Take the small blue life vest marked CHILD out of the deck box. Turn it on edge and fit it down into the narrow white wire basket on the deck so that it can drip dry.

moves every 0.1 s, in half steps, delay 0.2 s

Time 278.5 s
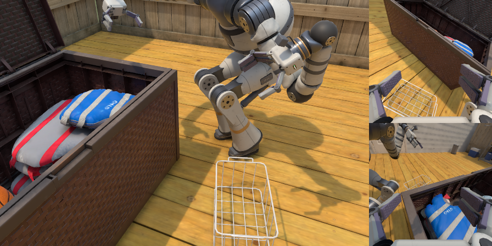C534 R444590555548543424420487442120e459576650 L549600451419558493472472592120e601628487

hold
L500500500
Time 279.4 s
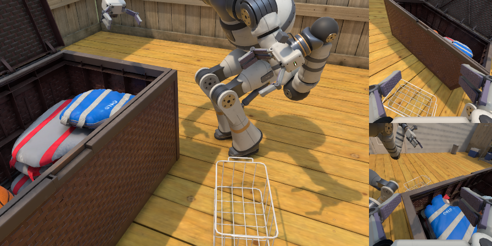C534 R444589554548543424420487442120e459573649 L549599450418557492471473592120e598626487

L572482451477444550500e416550542
L594500456479432554500e395550550
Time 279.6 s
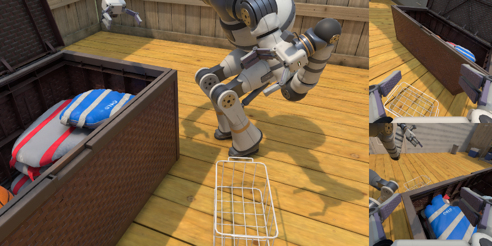C534 R444589554548543424420487442120e459573649 L551597448415550483467474591120e595628489

L612528469485424553500e376542556
L616564492496418548500e361530561
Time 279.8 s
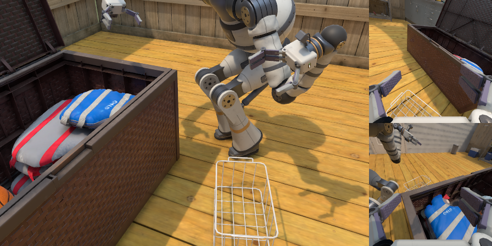C534 R444589554548543424420487442120e459573649 L558595443413533464455474586120e587633493

L605600517507418543500e353516563
L581626541519424535500e356502561
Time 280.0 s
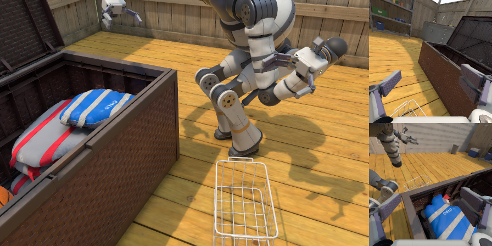C534 R444589554548543424420487442120e459573649 L569597439420515442440469574120e576638498

L554634558527436529500e370488557
L529626566530450521500e391478549
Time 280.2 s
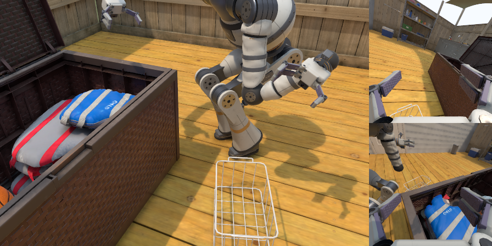C534 R444589554548543424420487442120e459573649 L580606441438504422428458555120e561639504

L508602560527464516500e417476539
L499570545522478509500e446482526
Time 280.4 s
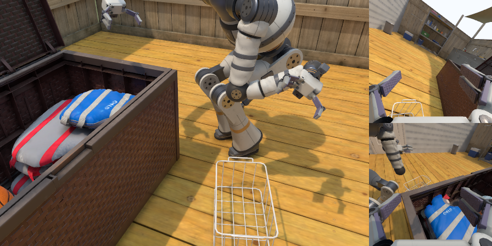C534 R444589554548543424420487442120e459573649 L586619446457505410423446534120e548639510

L498536523
L500512509
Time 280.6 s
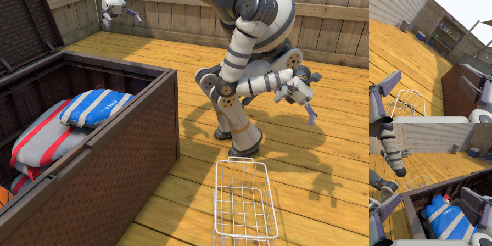C534 R444589554548543424420487442120e459573649 L587630453469511406423439518120e539636514

L499502503502500499500
L500500500
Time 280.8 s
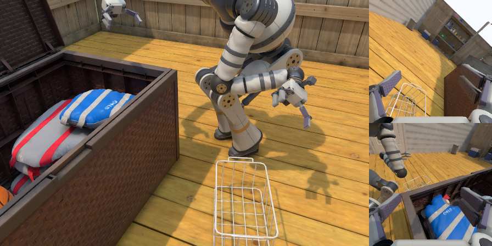C534 R444589554548543424420487442120e459573649 L587634455473515405424436512120e536635516

hold
hold
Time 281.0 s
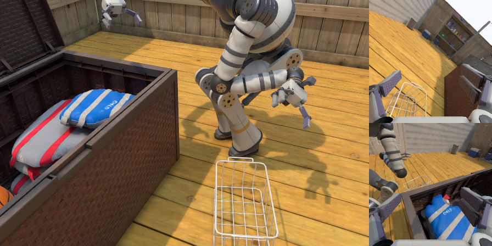C534 R444589554548543424420487442120e459573649 L587634456473515405424436512120e536635516

L500498500499498503500
L503496501498492510500
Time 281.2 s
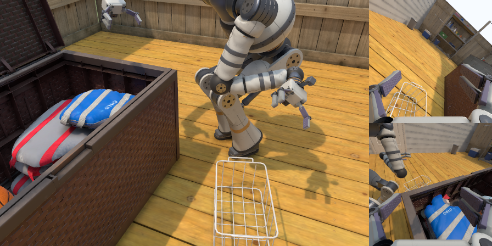C534 R444589554548543424420487442120e459573649 L587635456473516405424436511120e536635516

L507494501493484519500e476490474
L511492504490476529500e465482454
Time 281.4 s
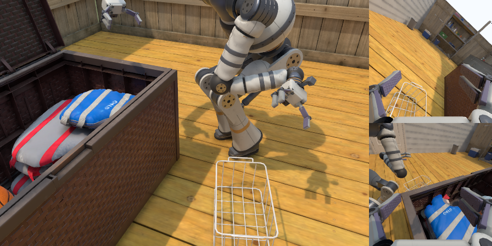C534 R444589554548543424420487442120e459573649 L587634456473515405424436511120e536635516

L512492507487468542500e457474441
L511496515483462552500e448462432
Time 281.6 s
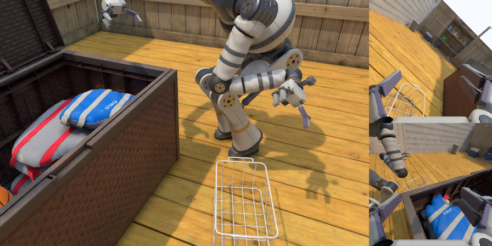C534 R444589554548543424420487442120e459573649 L588634456477512403427432509120e534634514

L507502523479454563500e440450420
L496512533478448575500e436432411
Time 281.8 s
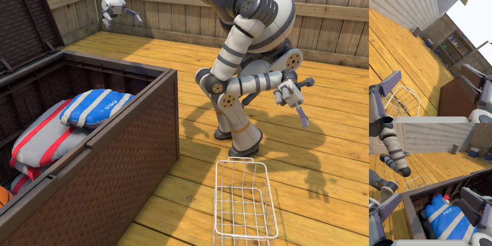C534 R444589554548543424420487442120e459573650 L589633457486505401436423505120e529632508

L480522542476444584500e438416406
L460532550475440592500e442398401
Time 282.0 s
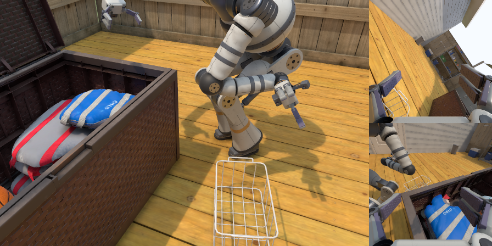C534 R444589554548543424420487442120e459573650 L590633459501497400453412502120e524627501

L434538558474436599500e451384401
L405538560474434603500e465372403
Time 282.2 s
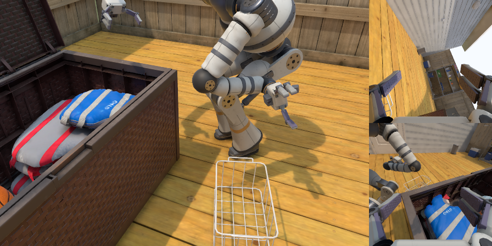C534 R444589554548543424420487442120e459573650 L588635463522492403479402503120e517619492

L375530559475432607500e481360409
L350514553477432606500e498356417
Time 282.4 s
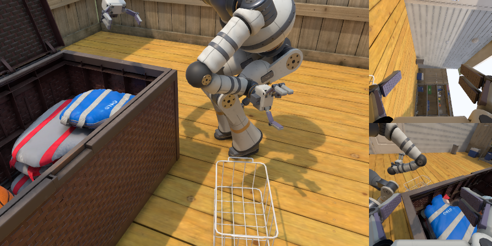C534 R444589554548543424420487442120e459573650 L582639469545495411511401511120e512608482

L333492545481434604500e516358426
L323468537486436602500e532364436
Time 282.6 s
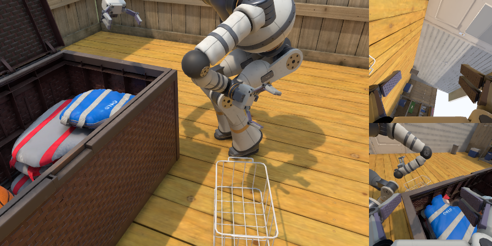C534 R444589554548543424420487442120e459573649 L570642475565508424541413526120e510594473

L328444528490440595500e545374446
L339422521494446589500e553390457
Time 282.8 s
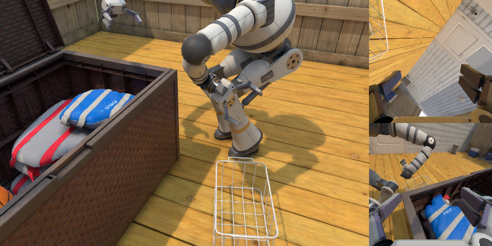C534 R444589554548543424420487442120e459573649 L554642480574529439561434544120e511580465

L357406515496452581500e557406466
L383402509499460569500e556424474
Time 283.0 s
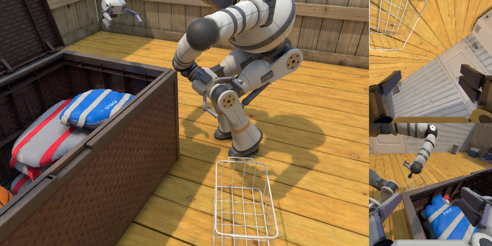C534 R444589554548543424420487442120e459573649 L537637483572552454568458559120e515567459

L408408506503466558500e554442479
L432420506503474545500
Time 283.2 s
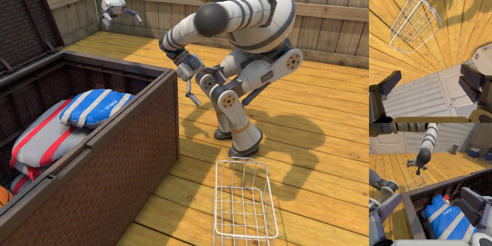C534 R444589554548543424420487442120e459573649 L522627485561571465566479572120e521557456

L455440503502482532500
L474464501502490519500
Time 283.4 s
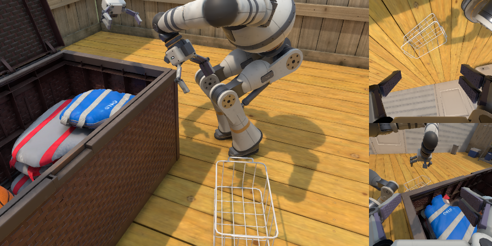C534 R444589554548543424420487442120e459573649 L512618486549583472560491580120e527550453

L491486500
L498496501
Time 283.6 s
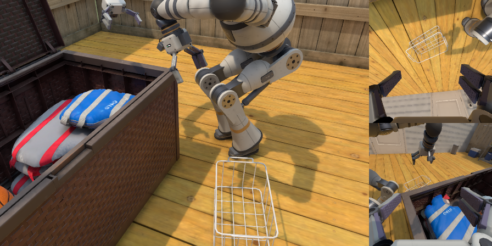C534 R444589554548543424420487442120e459573649 L507611486540589476555498584120e530547453

hold
L500500500
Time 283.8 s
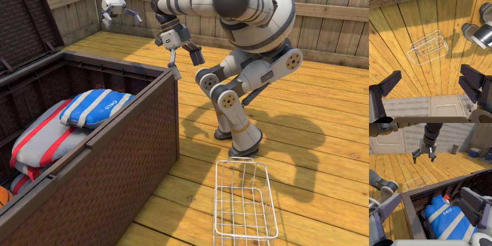C534 R444589554548543424420487442120e459573649 L505609486537590478553499585120e532546452

hold
L494502501498500501500
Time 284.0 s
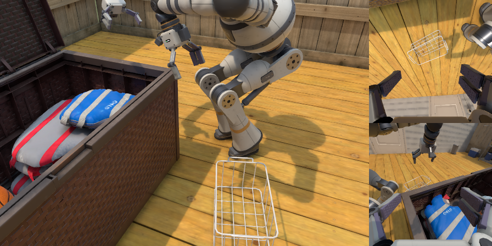C534 R444589554548543424420487442120e459573649 L505609486537590478553499585120e531546452

L469506510501506506500
L424516527505516515500e454510524
L374526551510528526500e428518540
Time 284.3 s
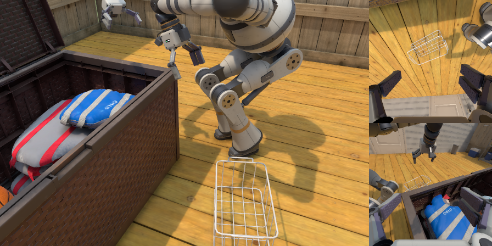C534 R444589554548543424420487442120e459573649 L505609486537590478553499585120e531546452

Re500500500 L336534580514540533500e408530559
L317538609517548541500e403536575
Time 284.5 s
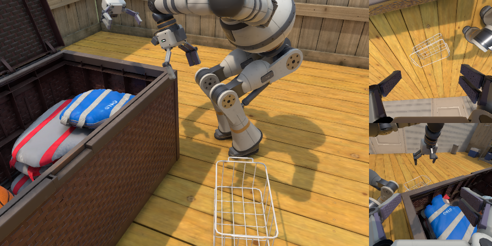C534 R444589554548543424420487442120e459573650 L499610488532592477557500582120e527546455

L319536632520550542500e405548585
L342530639519546540500e422548583
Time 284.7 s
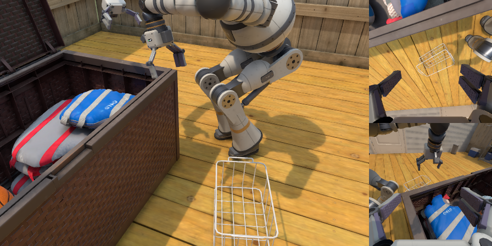C534 R444589554548543424420487442120e459573649 L483613495520595478567503574120e518549460

L379522623518538534500e444546569
L423512590514528524500e470532543
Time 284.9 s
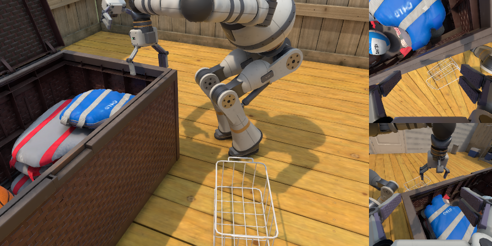C534 R444589554548543424420487442120e459572649 L465617508504598482578508562120e508553469

L460506547508516516500
L485502516
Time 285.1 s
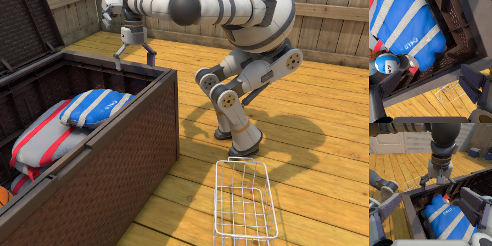C534 R444589554548543424420487442120e459573649 L452619520492599487584513552120e501558477

hold
hold
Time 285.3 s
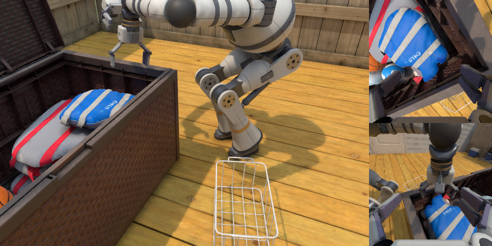C534 R444589554548543424420487442120e459573649 L447620526487599491587516547120e499560480

L500500500
hold
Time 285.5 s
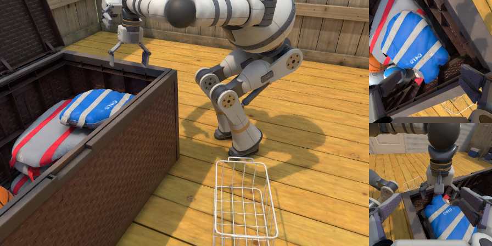C534 R444589554548543424420487442120e459573650 L447620527485598491587517547120e499560480

R500500500
hold
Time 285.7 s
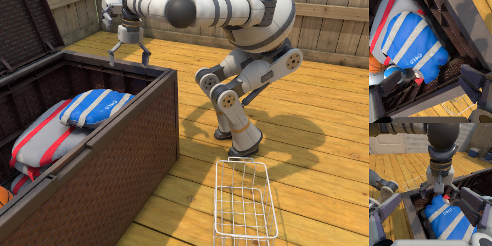C534 R444589554548543424420487442120e459573650 L447620527485598491587518547120e499560480

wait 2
R492502511 L503546501502500499500
R482504522501500497500 L503592501
R469508537503500496500 L504620500499502503500
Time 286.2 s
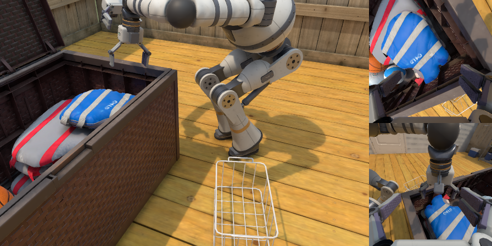C534 R444589554548543424420487442120e459573649 L447620527485598491587518547120e499560480

R464508546503500496500 L503614501497502508500
R467506542 L503606501494500512500
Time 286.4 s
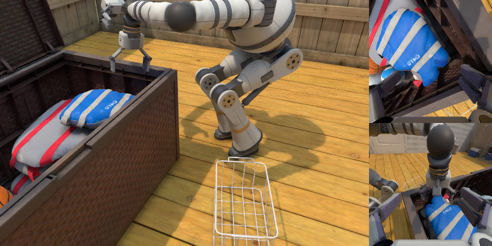C534 R442589557548543424420487442120e460573650 L447629527485599492587517547120e499564480

R473504533503500496500 L500598500493500512500
R485502516 L500580500492500515500
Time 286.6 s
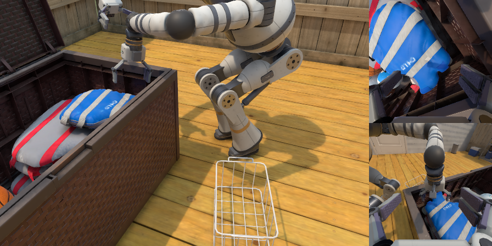C534 R438590561549543424419489442120e460573650 L448640527483598491587519546120e499570480

L500562500492500517500
R500500500 L498542501492500517500
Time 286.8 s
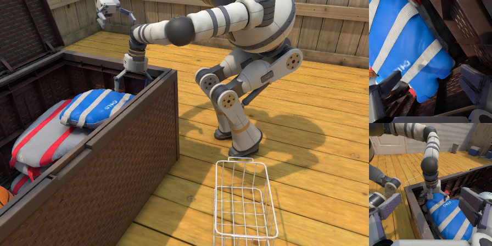C534 R436590565549543424419490442120e460573650 L447650527479597488586524546120e498575482

L495526498492500517500
L485514492492500517500
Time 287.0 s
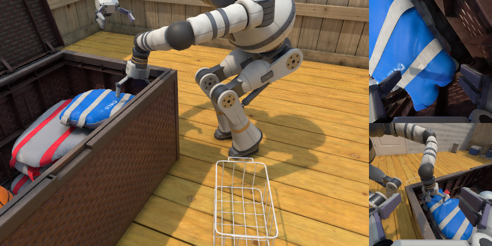C534 R435590565549543424419491442120e460573650 L447657527474595485584530545120e498578483

L473508486492500519500
L467506482490500520500
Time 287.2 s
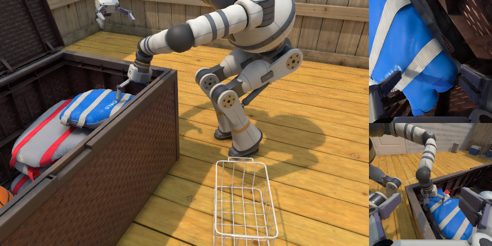C534 R435590565549543424419491442120e460573650 L447660526469593483582536544120e498580484

L468504484488500521500
L466504480488500521500
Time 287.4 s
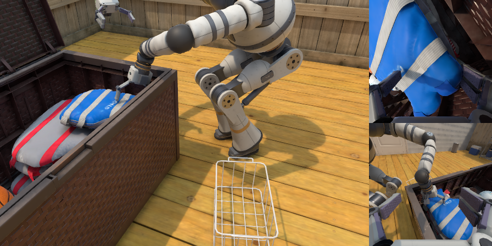C534 R435590565549543425419491442120e460573650 L445661525463591480580542543120e498581484

L467504482489500523500
L470500483489500523500e501518506
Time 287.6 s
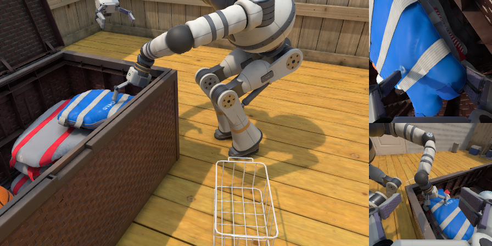C534 R435590565549543425419491442120e460573650 L442661524457587477577549541120e498581485

L476496487489500523500
L478490486488500521500
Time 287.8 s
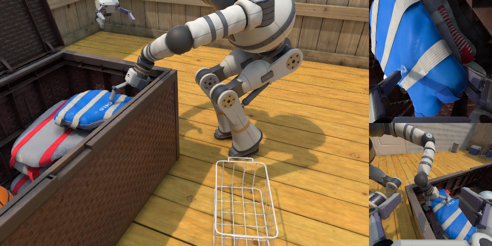C534 R435590565549543425419491442120e460573650 L438662522450583473573556539120e498582486

L479482488489500523460
L485464492486500527460
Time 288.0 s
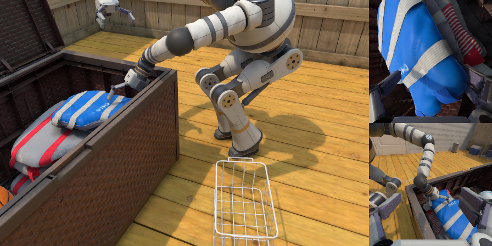C534 R435590565549543425419491442120e460573650 L436661521445578471568563537120e498584487

L489450496484500527460
L495460498489500519500
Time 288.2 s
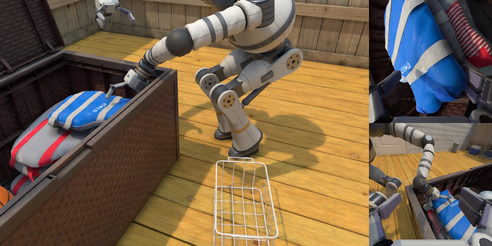C534 R435590565549543425419491442120e460573650 L434660519439572468564569534120e498584487

hold
L499498498501500502460
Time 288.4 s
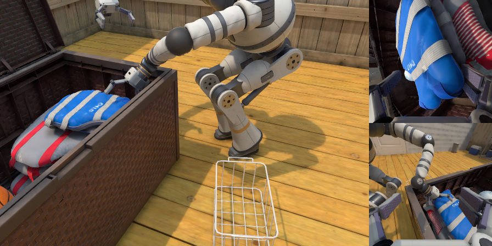C534 R435590565549543424419491442120e460573650 L433655519432564464556577530120e497583488

L499500498500500500460
L500500500500500500460
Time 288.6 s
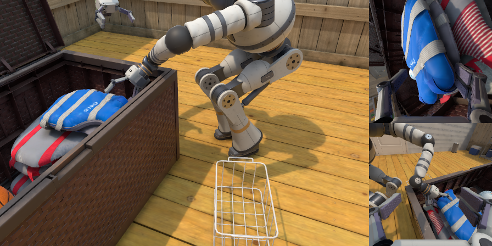C534 R435590565549543424419491442120e460573650 L433653519430561463554579529089e497583488

L500500500500500500460
L500498500500500500490
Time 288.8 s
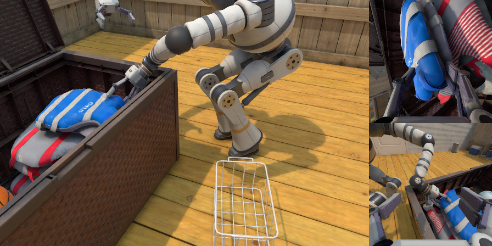C534 R435590565549543425419491442120e460573650 L433653519430561463554579529063e497583487

L500498500500500500490
L498498501500500500490
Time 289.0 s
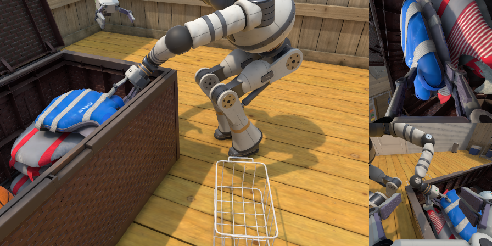C534 R435590565549543425419491442120e460573650 L433653519430561463554579529060e497583488

L500498500499500503490
L500500500499500503490
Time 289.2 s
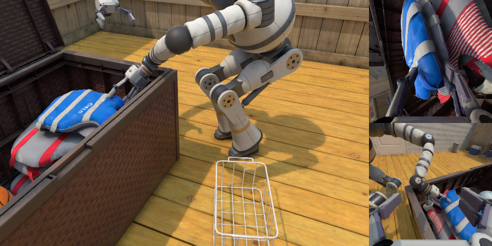C534 R435590565549543425419491442120e460573650 L433653519431562463554579529056e497583487

L500500500499500503490
L500498500501500502490
